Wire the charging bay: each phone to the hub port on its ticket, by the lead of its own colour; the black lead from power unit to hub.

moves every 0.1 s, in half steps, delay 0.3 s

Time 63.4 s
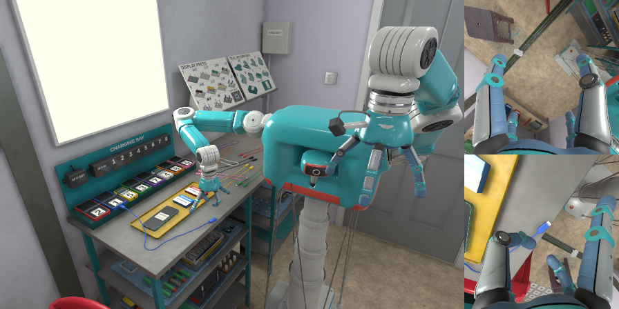C525 R476668484500600499568499427026t500480611i594500610m500520611r406500611e447601549 L562568358500600500415500553126t500573623i573500623m500427623r427500623e609547402

hold
R501498502
hold
hold
hold
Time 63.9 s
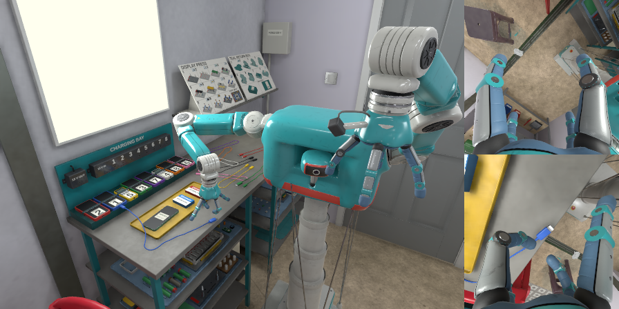C525 R476675484500600500568500427026t500480611i594500610m500520611r406500611e446606547 L562568358500600500415500553126t500573623i573500623m500427623r427500623e609547402

R503514500500494500500t500499500m500501500
R504534502500488500500
R505546503499488498500
R505546503499488498500
R504538502500492500500
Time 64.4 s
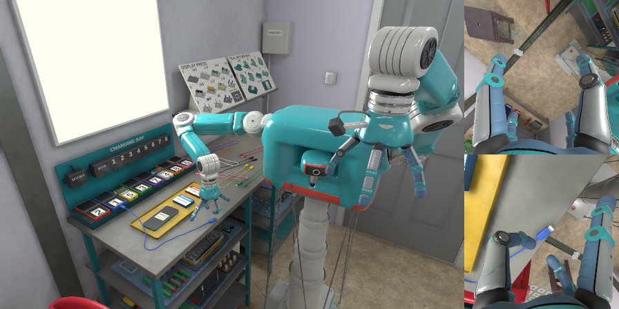C525 R476676484500600500570500428026t500480611i594500610m500520611r406500611e446607547 L562568358500600500415500553126t500573623i573500623m500427623r427500623e609547402

R501526502
R500516500
R500508500
R501502502
Rr498500498
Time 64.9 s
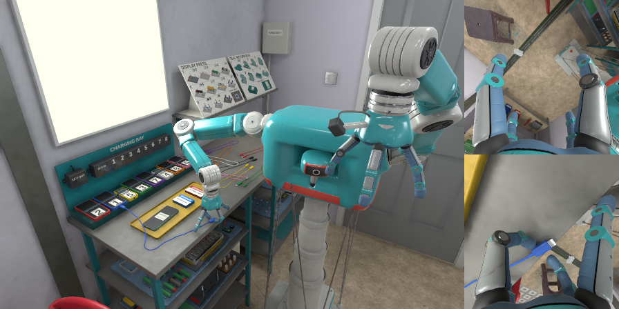C525 R477688484500600500575500434028t500479611i594500610m500521611r406500611e447614546 L562568358500600500415500553126t500573623i573500623m500427623r427500623e609547402

hold
Rt500500501
Rr497500497
hold
R503500500
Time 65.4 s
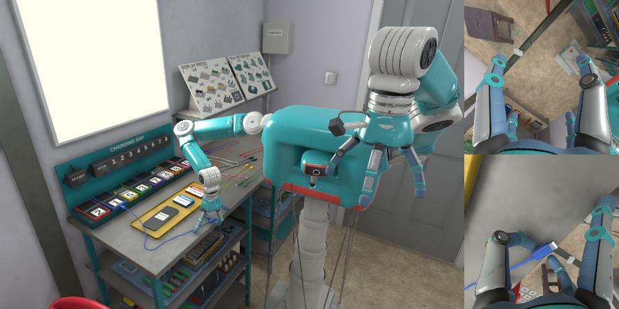C525 R477689484500600500575500434028t500479610i594500610m500521611r406500611e447615546 L562568358500600500415500553126t500573623i573500623m500427623r427500623e609547402

Rr496500496
hold
Rt500499502r495500494
Rr496500496
Rr497500497
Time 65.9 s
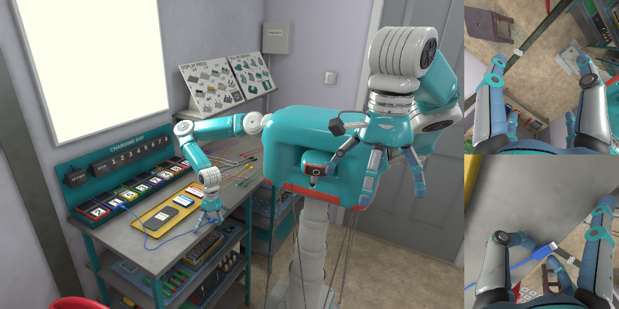C525 R477689484500600500575500434028t500480611i594500610m500521611r406500610e447615546 L562568358500600500415500553126t500573623i573500623m500427623r427500623e609547402

hold
R501498502500500500500t500503501i502500498m500496500r499500499
R501494502t500504501m500495500
R503492500t500504500m500495500
Rt500505500m500500499
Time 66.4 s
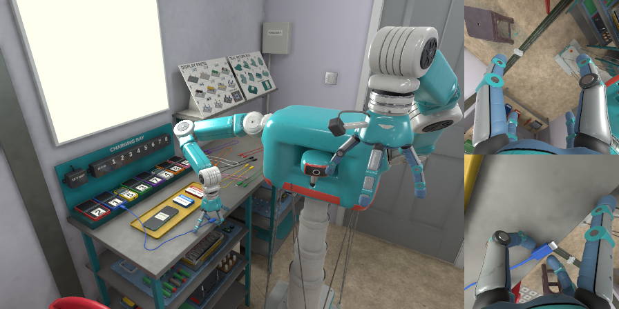C525 R477689484500600500575500434028t500480611i594500610m500521611r405500610e447615546 L562568358500600500415500553126t500573623i573500623m500427623r427500623e609547402

Rt500504500m500502500
Rt500504500m500502500
Rt500505499
Rt500505499
Rt500505500
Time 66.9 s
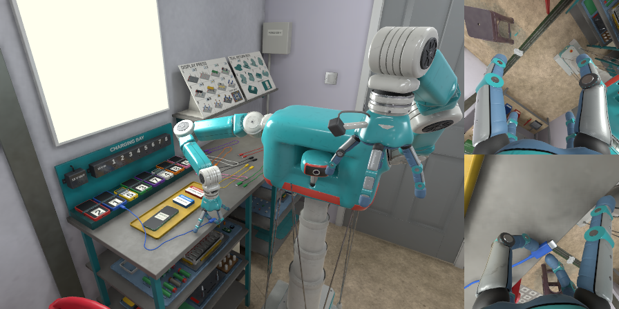C525 R477688484500600500575500434018t500486612i594500611m500517611r406500610e447615546 L562568358500600500415500553126t500573623i573500623m500427623r427500623e609547402

Rt500505500
Rt500500499m500499500
Rt500501498i502500499m500494497r499500499
Rt500503496i499500501m500490494r502500501
Rt500505496i496500503m500490494r504500504
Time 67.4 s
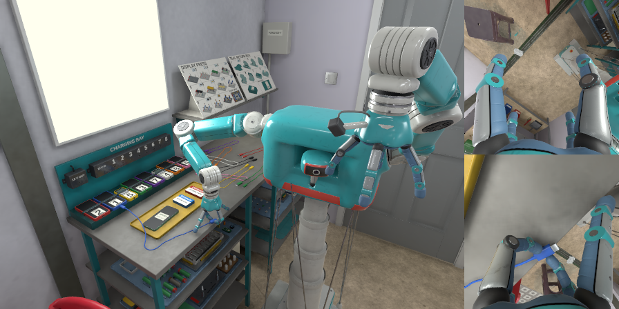C525 R477688484500600500575500434013t500492611i594500611m500519611r406500610e447615546 L562568358500600500415500553126t500573623i573500623m500427623r427500623e609547402

Ri495500504r505500504
Rt500506496i495500504r504500503
Ri495500504r504500503
Ri494500504r504500503
hold
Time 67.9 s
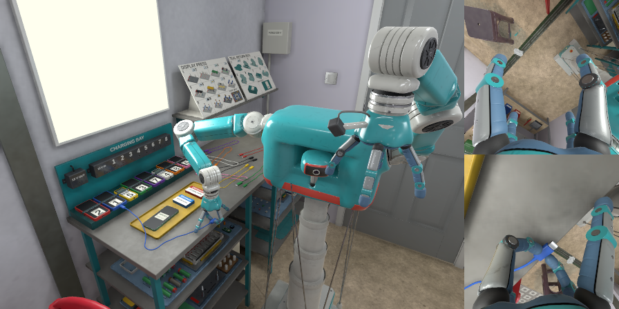C525 R477688484500600500575500434011t500492610i591500613m500517610r410500614e447615546 L562568358500600500415500553126t500573623i573500623m500427623r427500623e609547402

hold
Rt500503498i499500501m500495498r501500501
Rt500499500m500499500r499500499
Rt500498500i500500501m500502500
Rt500497500i501500500m500503500
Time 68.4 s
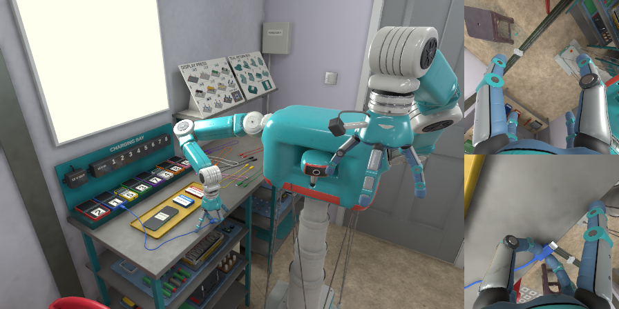C525 R477688484500600500575500434011t500492611i587500616m500517610r412500616e447614546 L562568358500600500415500553126t500573623i573500623m500427623r427500623e609547402

Rt500496500m500504500
Rm500502500
Rm500499500
Ri499500501m500497500r498500499
hold
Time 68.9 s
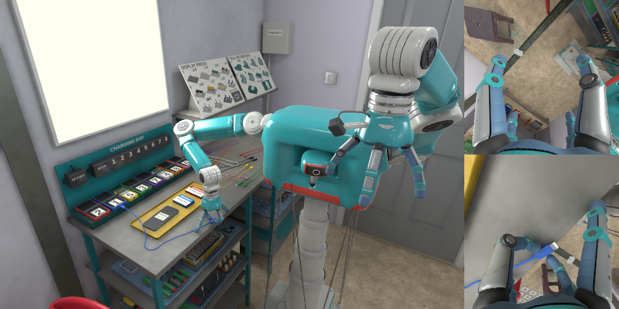C525 R477688484500600500575500434018t500488611i588500615m500520611r413500616e447614546 L562568358500600500415500553126t500573623i573500623m500427623r427500623e609547402

hold
Ri499500500
hold
R500500500i501500499
Ri499500501r501500501
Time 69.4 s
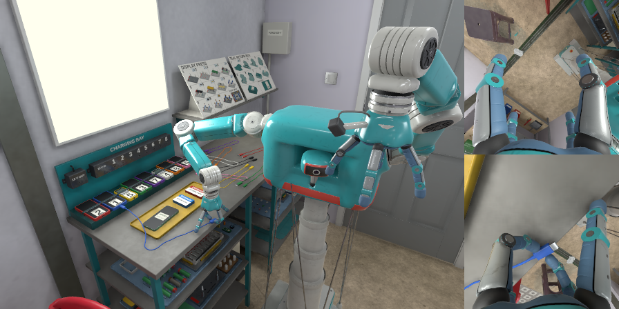C525 R477688484500600500575500434016t500487611i588500615m500517611r411500615e447614546 L562568358500600500415500553126t500573623i573500623m500427623r427500623e609547402

hold
R498500501i499500500
Ri501500499
R500500500i502500499
hold
Rt500504500i509500493m500496500r493500494
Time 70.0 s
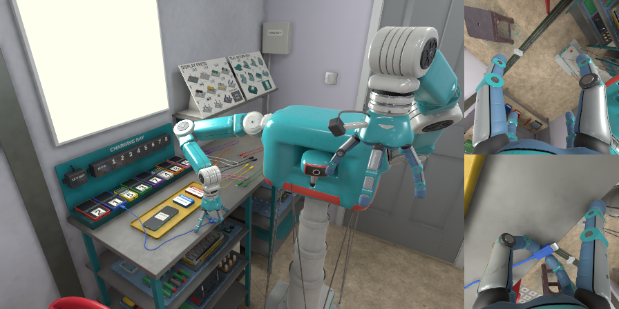C525 R477688484500600500575500434016t500487611i587500616m500517611r411500614e447615546 L562568358500600500415500553126t500573623i573500623m500427623r427500623e609547402

hold
Rt500504500m500496500
Rt500501499i502500498m500498499
Rt500503497i498500501m500494496r500500499
Rt500505495i495500504m500491493r503500503
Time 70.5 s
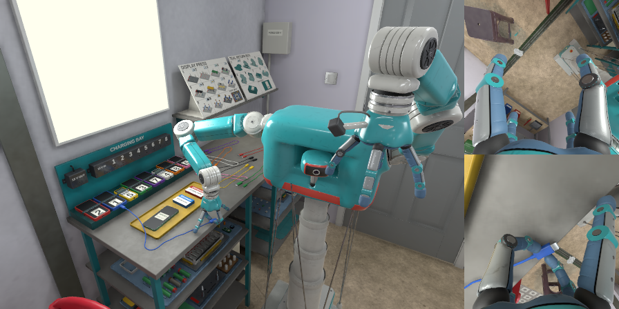C525 R477688483500600500575500434013t500489611i595500610m500516611r406500611e447615546 L562568358500600500415500553126t500573623i573500623m500427623r427500623e609547402

Ri495500504r506500504
Rt500506496i495500504m500491494r506500504
Ri495500504m500491495r505500504
Ri494500504r506500504
hold
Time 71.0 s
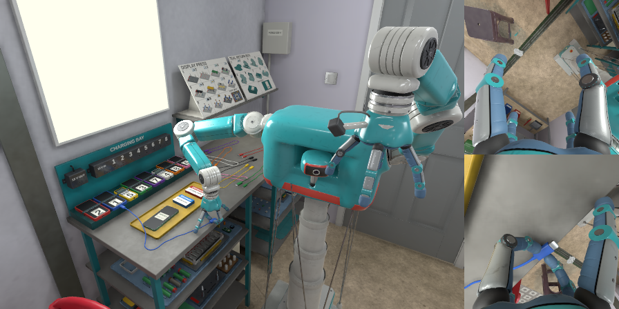C525 R477689483500600500575500434011t500490610i591500612m500515610r409500613e447615546 L562568358500600500415500553126t500573623i573500623m500427623r427500623e609547402

Ri494500504
Ri494500504r506500504
hold
hold
R500492503
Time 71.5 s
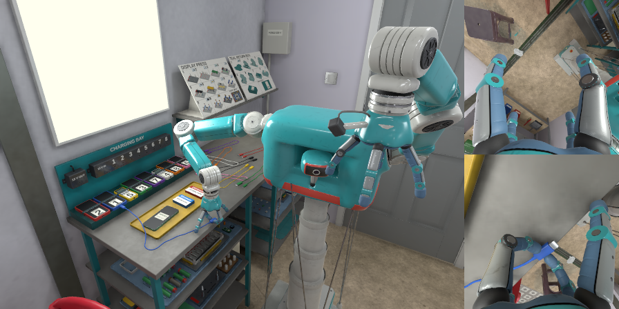C525 R477688483500600500575500434011t500490611i587500615m500515611r412500615e447615546 L562568358500600500415500553126t500573623i573500623m500427623r427500623e609547402

R500480503
R495460504500498500500i494500503r505500503
R488442505500494500500i495500503r504500502
R477426510500486497500i495500503
R459418517505476496500i496500502r503500501
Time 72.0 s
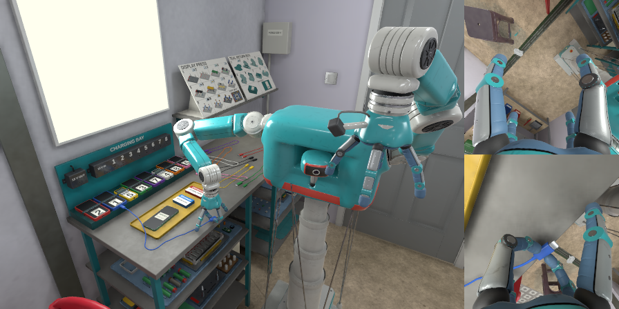C525 R477685484500600500575500434011t500490611i583500618m500515611r417500618e447613546 L562568358500600500415500553126t500573623i573500623m500427623r427500623e609547402

R437426528510464494500i498500501r503500501
R417440535513452491500
R402454539519442492500i499500500r503500501
R393462544523438493500
R390468544525436495500
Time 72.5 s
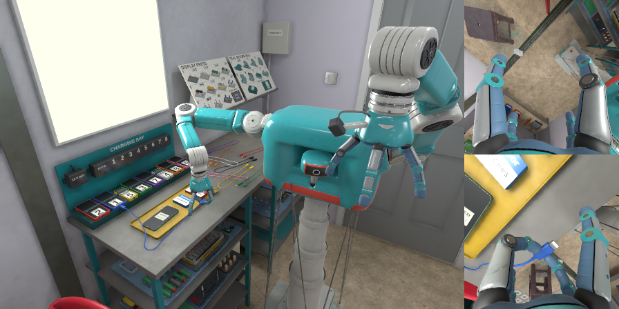C525 R465667488503600506588500453011t500490611i577500622m500515611r422500621e448597553 L562568358500600500415500553126t500573623i573500623m500427623r427500623e609547402

R390468544524434498500
R393468544528436502500
R397466543532438507500
R402464539537442513500
R408458537543446519500
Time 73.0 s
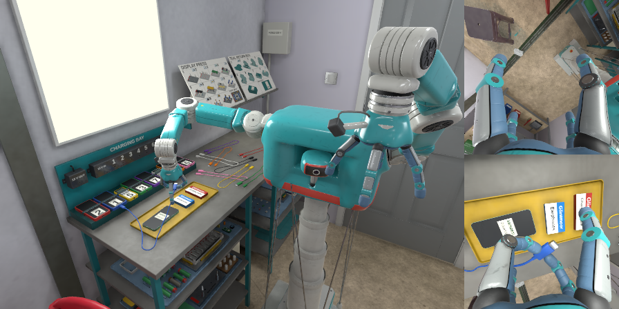C525 R435657500497596528599500510011t500490611i576500622m500515611r425500622e449591555 L562568358500600500415500553126t500573623i573500623m500427623r427500623e609547402

R415458533545450525500
R420458532545452530500
R418460534544456533500
R419464538541464536500
R417470542535472538500
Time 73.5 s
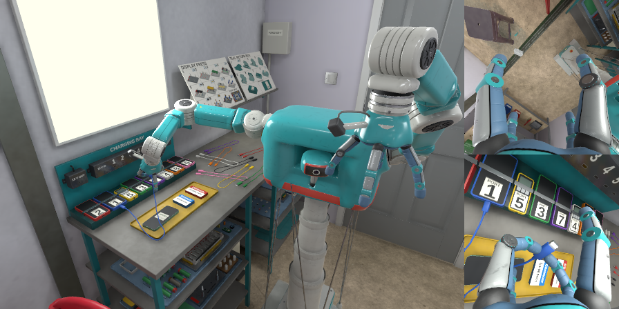C525 R408646511463576553582500557011t500490611i576500622m500515611r425500622e448592551 L562568358500600500415500553126t500573623i573500623m500427623r427500623e609547402

R419476543531476536500
R423480542526480533500
R429482540522484531500
R446488533517488525500
R464490523512492516500
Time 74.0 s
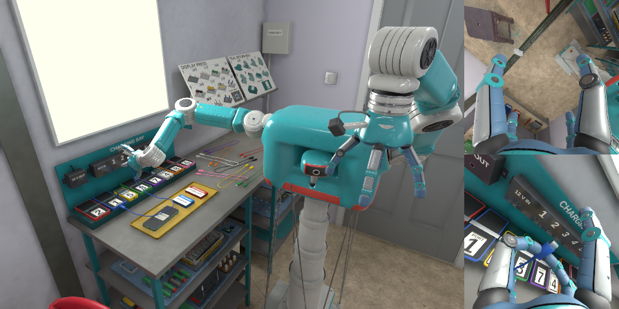C525 R385638522427537557562499579011t500490611i576500622m500515611r425500622e448591553 L562568358500600500415500553126t500573623i573500623m500427623r427500623e609547402

R484494512505496509500
R495496504501498504500
hold
hold
hold
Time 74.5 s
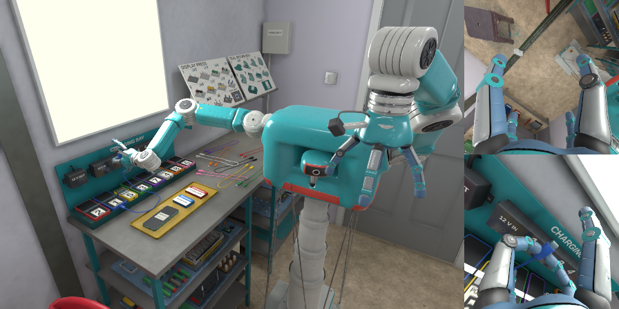C525 R373635528418518554555500583011t500490611i576500622m500515611r425500622e449593555 L562568358500600500415500553126t500573623i573500623m500427623r427500623e609547402

Ri506500497r494500497
hold
Ri506500497r494500497
Ri506500496r494500496
Ri506500496r494500496
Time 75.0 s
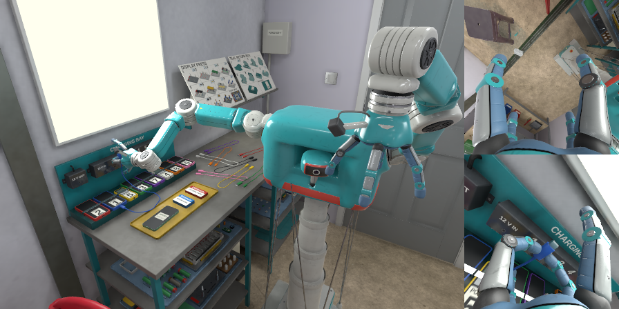C525 R373635528418518554555500583011t500490611i578500620m500515611r422500620e449593555 L562568358500600500415500553126t500573623i573500623m500427623r427500623e609547402

Ri506500496r494500496
Ri506500496r494500496
Ri506500496r494500496
hold
hold
